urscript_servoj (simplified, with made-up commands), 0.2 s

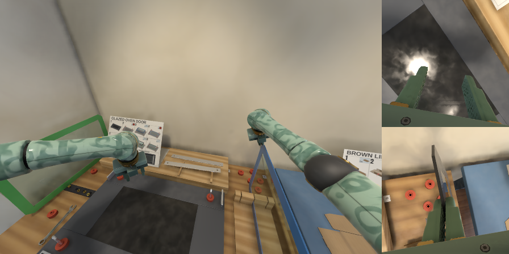R joints 78 21 -57 39 61 -98 53, 687 -379 298, 30 -42 -85, -22 -90 37, 4. L joints 94 45 -103 103 100 -92 118, 501 241 262, 22 12 -97, 47 -88 0, 50. Torso joints 425. Base. Head 0 30. Camera 130 1 718, 87 0 -50, 0 -100 0
right: servoj([1.3559, 0.3630, -1.0019, 0.6766, 1.0656, -1.7160, 0.9218])
right: rq_move(246)
left: servoj([1.6365, 0.7767, -1.8045, 1.7977, 1.7400, -1.5997, 2.0522])
left: rq_move(138)
set_torso([0.425])
set_base([0.000, 0.000, 0.0000])
set_head([0.0017, 0.5234])

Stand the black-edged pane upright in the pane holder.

right: servoj([1.3488, 0.4241, -0.9562, 0.7205, 1.1146, -1.7193, 0.8890])
right: rq_move(255)
